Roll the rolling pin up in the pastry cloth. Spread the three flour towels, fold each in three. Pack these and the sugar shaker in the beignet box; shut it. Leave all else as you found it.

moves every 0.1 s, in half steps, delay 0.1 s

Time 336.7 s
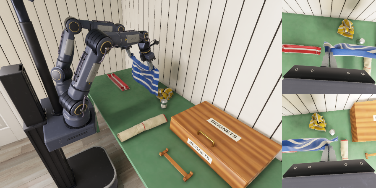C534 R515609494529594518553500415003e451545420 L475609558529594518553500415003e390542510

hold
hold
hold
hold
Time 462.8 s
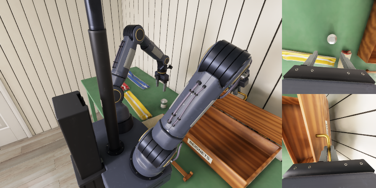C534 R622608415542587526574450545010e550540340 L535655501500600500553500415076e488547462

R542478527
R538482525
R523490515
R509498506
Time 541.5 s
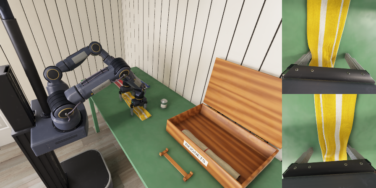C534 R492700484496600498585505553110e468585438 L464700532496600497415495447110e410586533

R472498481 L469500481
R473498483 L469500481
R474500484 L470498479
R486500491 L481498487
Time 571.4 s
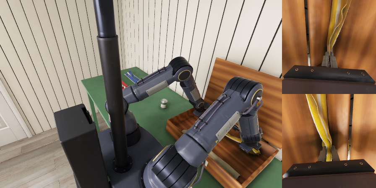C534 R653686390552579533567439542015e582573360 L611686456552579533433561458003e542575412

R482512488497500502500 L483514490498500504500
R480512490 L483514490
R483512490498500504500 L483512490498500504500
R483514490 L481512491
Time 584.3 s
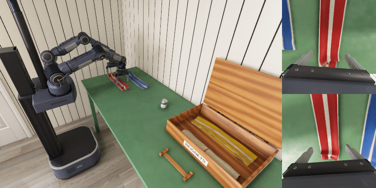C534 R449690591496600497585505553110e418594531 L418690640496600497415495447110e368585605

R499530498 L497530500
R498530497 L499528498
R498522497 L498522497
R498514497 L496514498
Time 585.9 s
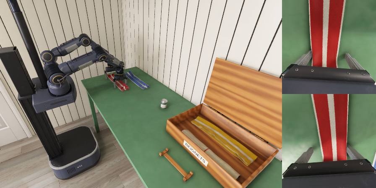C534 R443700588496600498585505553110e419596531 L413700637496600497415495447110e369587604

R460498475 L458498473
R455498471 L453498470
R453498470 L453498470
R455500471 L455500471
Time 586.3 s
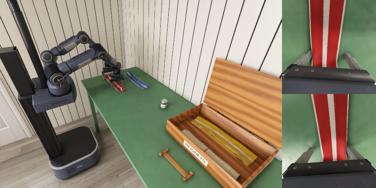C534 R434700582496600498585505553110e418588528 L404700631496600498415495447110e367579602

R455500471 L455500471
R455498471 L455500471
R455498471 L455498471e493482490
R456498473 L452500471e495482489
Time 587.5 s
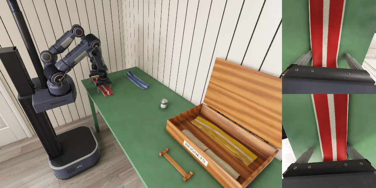C534 R406700564496600498585505553110e408572529 L375700613496600498415496447110e359566600

R455498471 L455500471
R453498470 L453500470
R455500471 L455500471
R455500471 L453500470
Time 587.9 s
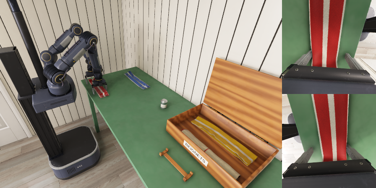C534 R397700559496600498585505553110e404569531 L367700608496600498415496447110e358565600

R457500472 L456500473
R464500477 L464500477
R473500483 L474500484
R479498485 L478500486
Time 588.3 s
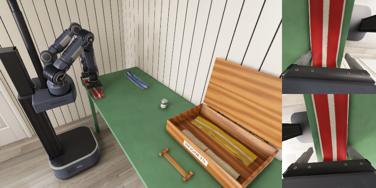C534 R388700553496600498585505553110e396566536 L357700602496600498415496447110e357563601

R479498485 L479500485
R479500488 L479498485
R479500488 L478500486
R479500485 L479500488
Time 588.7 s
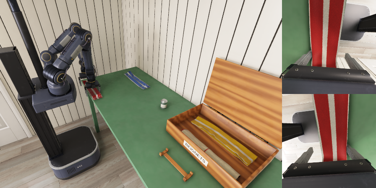C534 R384700551495600498585505553110e392565539 L353700599496600498415495447110e356563601

R481500487 L479500485
R486500491 L487500489
hold
hold
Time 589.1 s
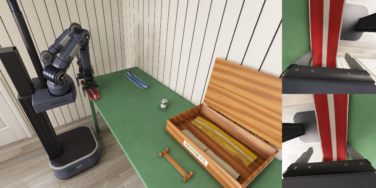C534 R380700549496600498585505553110e389564540 L350700597496600498415495447110e356564601

hold
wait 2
R495500496 L495500496
R493500493 L492500496
R490500493 L488500494
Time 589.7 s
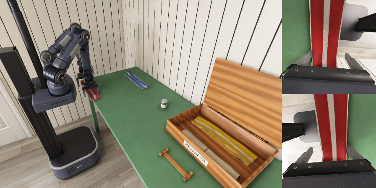C534 R380700548496600498585505553110e389564541 L350700597496600498415495447110e356564601

R490500493 L488500494
R490500493 L490500493
R490500493 L490500493
R491500494 L490500493
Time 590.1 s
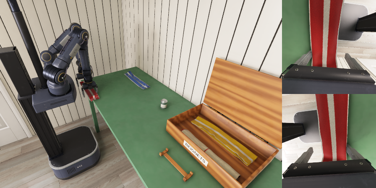C534 R378700547496600498585505553110e386564542 L348700596496600498415495447110e356564602

R492498496 L491498494
R499494498 L499494498
R507488503 L508488504
R510472500 L506472505
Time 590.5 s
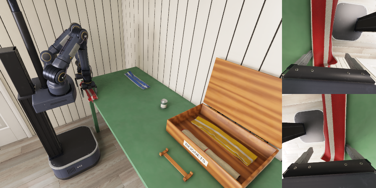C534 R378699547495600497585505553110e387563541 L347700596496600497415495447110e356563601

R505456494e521466448 L499456506
R503446490e519460437 L495448506
R503452490e515466442 L495452506
R501472494e510482466 L495470504
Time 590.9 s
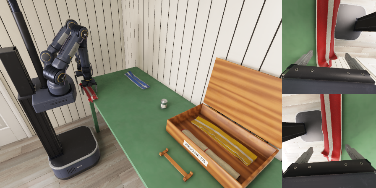C534 R379691546495600498585505553110e390557532 L347692597496600497415495447110e349555598

R500490497e505496489
Re503500500
R500500500499500498500
hold
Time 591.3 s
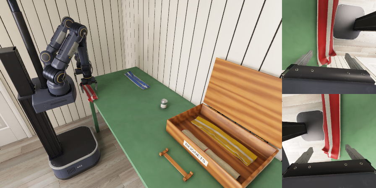C534 R380688546495600497585505553110e391554527 L347688598495600497415495447110e346551596

hold
L499498498
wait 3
L500500500
R500498500 L503500500 B499500500
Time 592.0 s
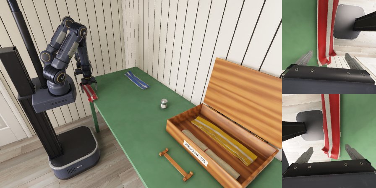C534 R380688546496600497585505553110e390554528 L347688598496600497415495447110e346551596

R504498502 L504498502 B497500500
R506500501 L506498501 B496501500
R506500501 L506498501 B495501500
R510500503 L510500503 B494501500
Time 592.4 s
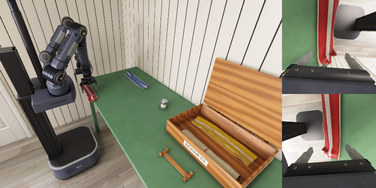C534 R380688546496600497585505553110e390554527 L347688598496600497415495447110e345551595

R512498503 L511500505 B494501500
R514498505 L514498505 B493501500
R515500507 L515498507e504502492 B492501500
R514500505 L514498505e506502491 B491501500
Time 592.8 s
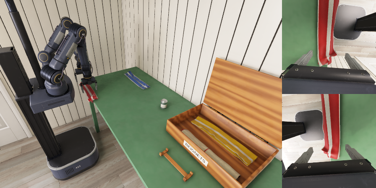C534 R380688546496600497585505553110e390555524 L347688598495600497415495447110e343551594

R516498506 L516498506e505504494 B490502500
R519498509 L520500508e506504495 B489502500
R520500508 L521500509 B488502499
R521500509 L521498509 B487502499
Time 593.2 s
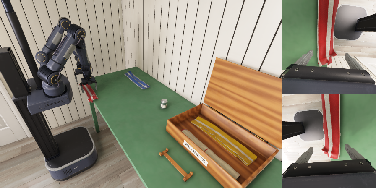C534 R380688546496600497585505553110e389556521 L347688598496600497415495447110e341552591

R521498509 L523498508 B487502500
R524500510 L524500510 B487502500
R527500510 L524500510 B486502500
R528500512 L525498511 B485502500
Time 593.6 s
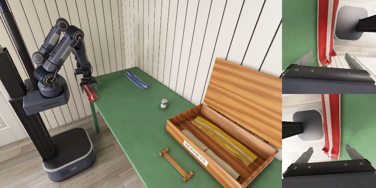C534 R380688546496600497585505553110e387557517 L347688598495600497415495447110e337553588

R525498511 L524498510 B485502500
R527498510 L528500512 B484502500
R528498512 L529500513 B484503500
R528498512 L528498512 B484503500
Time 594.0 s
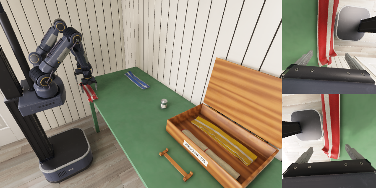C534 R380688545496600497585505553110e384559512 L347688598495600497415495447110e332554584

R531500515 L529498513 B483503499
R528500512 L528498512 B483502500
R528498512 L530498511 B483502500
R531500512 L531500512 B483503500
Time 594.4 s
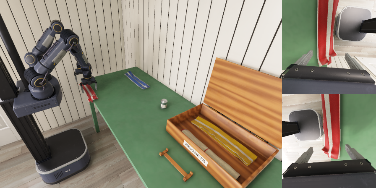C534 R380688545496600497585505553110e380562506 L347688598495600497415495447110e326557581

R529498513 L529500513e515512497 B483503499
R529498513 L529500513e516512496 B483503500
R531498512 L531498512e513512498 B483502500
R528498512 L528498512 B484502500
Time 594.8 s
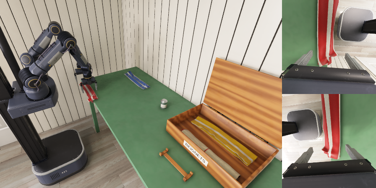C534 R380688545496600497585505553110e377564504 L347688598495600497415495447110e324559578

R530500511 L528500512 B483502500
R528500512 L529498513 B483503500
R525498511 L527496513 B484503500
R528498512 L528498512 B485503499
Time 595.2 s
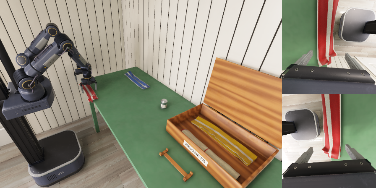C534 R379688545496600497585505553110e373567500 L347688598495600497415495447110e319561575

R528500512 L527500510 B485502499
R525500511 L526500508 B485502500
R524498510 L524500510 B486502500
R523498508 L523498511 B487502500
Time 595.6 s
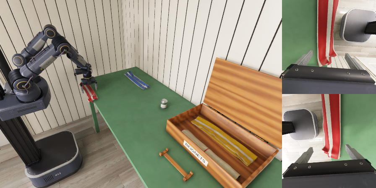C534 R380688545496600497585505553110e369570498 L347688597495600497415495447110e315564573

R521498509 L521498509 B487502500
R519498509 L520498508 B488502500
R517498507 L517498507 B489502500
R519500509 L517500507 B490501500
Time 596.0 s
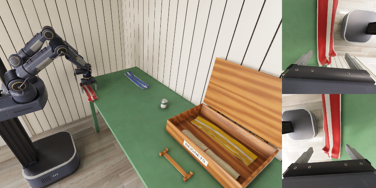C534 R380688545496600497585505553110e364573495 L347688597495600497415495447110e311567572

R516500508 L517500507 B490501500
R514498505 L514498505 B491501500
R512498503 L511498505e509510496 B493501500
R511498505 L511498505 B494501500
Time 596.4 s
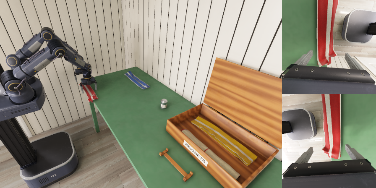C534 R380688545496600497585505553110e362574494 L347688597495600497415495447110e309568571

R510500503 L511500505 B494501500
R507498503 L506498505 B495501500
R504498502 L504498502 B496501500
R504500502 L503500500 B497501500
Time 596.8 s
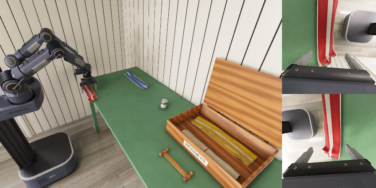C534 R379688545496600497585505553110e360576493 L347688597496600497415495447110e308570569

hold
R500498500 L500498500
hold
hold
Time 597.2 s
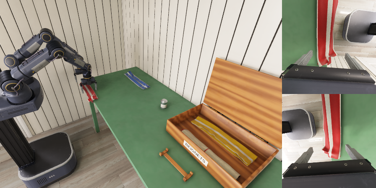C534 R380688545496600497585505553110e360576493 L347688597495600497415495447110e307570569

hold
R492506496508500487494 L492506496508500487494
R487512492516500474500 L487512492516500474500
R483512490519500469492 L482512488518500470492
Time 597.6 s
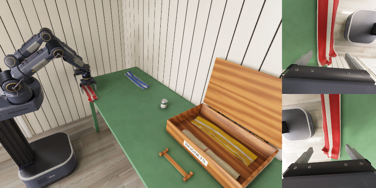C534 R379689545502600501585498553109e359575493 L346689597502600501415502447109e307569569

R484512492518500470492 L483512490518500470492
R485514493519500472500 L486512491519500472500
R483516493519498472492 L485512493519500472492
R480514490515500477500 L487508492516500474500
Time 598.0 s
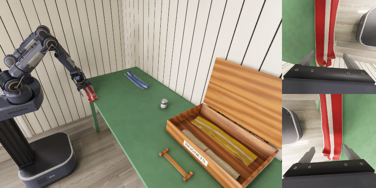C534 R375693543527595516581469550088e340565509 L343693595526595516419531450088e303564569

R481510491514500478500 L485508493514500475500
R492500496514500478500 L489506495512500479500
L495502496507498490500e496510522
R504496499
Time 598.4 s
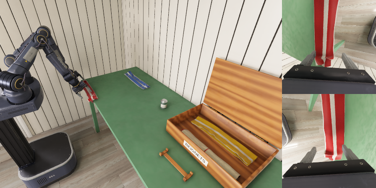C534 R373694542539589524575455547088e315572530 L340694594539589524424545453088e302565573

R503498498502500499500 L500498497502500499497e490504527
R496502498502500496492 L496500498502502496492e488508538
R486508495508500487500 L490506497508500487500e491520549
R487512492515500477500 L488510494515500477500
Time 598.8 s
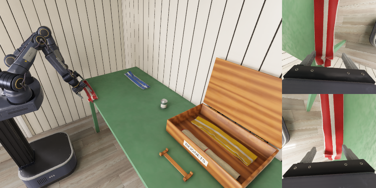C534 R372695541543587526574450546088e306578535 L340695593543586527427550454088e300567581

R496514498517500473500 L493516497517500473500
R506520501517500473500 L504520499516500471500
R508526501517500473500 L508526501517500473500e521580539
R507524503517500473500 L508524501517500473500e514586544
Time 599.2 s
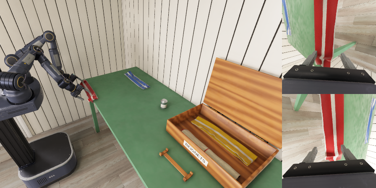C534 R372699541557574536563433539080e290596543 L340699593557574536437567461080e302576588

R505522504517500473500e446606500 L505522504516500474500e515586531
R506520501514500475500e466584495 L504518502514500475500
R503514498509500486500 L502512499509500486500
R500502497504500495500 L502502499504500495500
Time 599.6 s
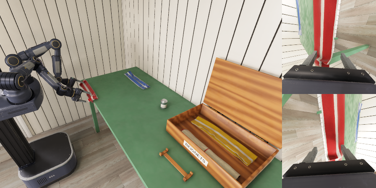C534 R374703542569558543549419531080e279619543 L341704594569558543451581469080e306594594

hold
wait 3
R500500497
hold
R500498497
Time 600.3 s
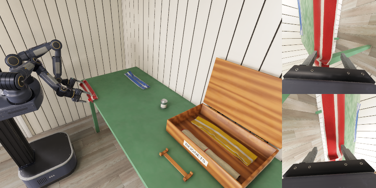C534 R374704542570557543548418531080e278621543 L341704594569557543451582469080e307596594

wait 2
R499500498500500500506 L500498497500500500505
R507502503e515492504 L507500503
R513502508500500500510e528490505 L513502508500500500510
R516502508e528490505 L517504510
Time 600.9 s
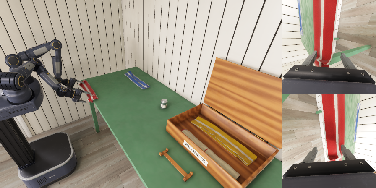C534 R374704542570557543548418531080e279621543 L342704595569558543451582469080e307596594

R517502507e535488504 L517502510
R521500512e541480505 L519500509
R522500514e545474504 L521498512
R525498514e548476502 L521498512
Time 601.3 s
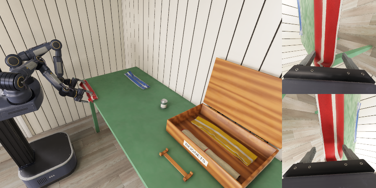C534 R379704545569557543548418531090e286618544 L346705597569558543451582469090e306596594

R524498512e540482501 L521498512
R525500514 L521498512
R522498514 L521496512
R513492508 L513492508
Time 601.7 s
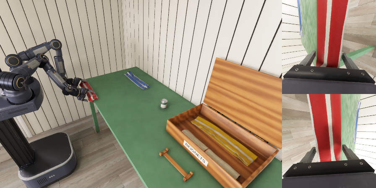C534 R384705548570557543548418531090e294614545 L350705600569558543451582469090e306595594

R503488500 L504488502
R500486497 L498488497
R499488498502500499497 L498488497502500499497
R495490496 L496490495
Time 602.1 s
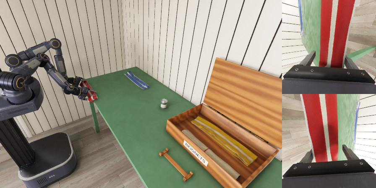C534 R386703549570557543548418531090e296612545 L352703601569558543451582469090e306593594

R490494493500500500500 L494492495
R489494491500500500495 L491494494
R489494491500500500493 L490494493
R489496491 L490494493500500500493
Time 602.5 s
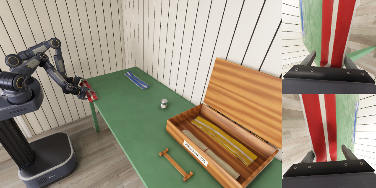C534 R384701548570557544548418530079e294611545 L351701600570557544452582470087e306592593

R489496491500500500495 L493494493
R491496494 L494496495500500500494
R495494496500500500493 L495496496
R495494496 L495494496500500500494
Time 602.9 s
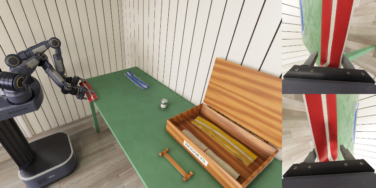C534 R382701547570557543548418531075e293610545 L349701599570557543452582469074e306591593

R495494496500500500494 L496494495
R495494496 L496494495500500500494
L495494496
R498498497
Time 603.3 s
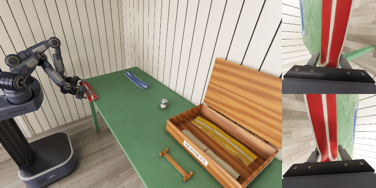C534 R381699547570557543548418531062e292609545 L349700599570557543452582469062e305590593

L499498498
hold
hold
R498496497500500500494 L498498497500500500494
R498494497 L496496495
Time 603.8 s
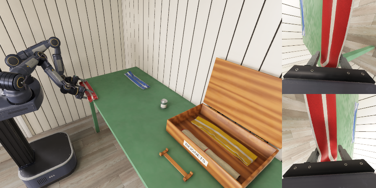C534 R381699547570557543548418531062e292609545 L348699599570557543452582469062e305590593

R498494497500500500492 L496494495500500500492
R498496497
R498498497500500500492 L496496498500500500492
R498498497 L496496498
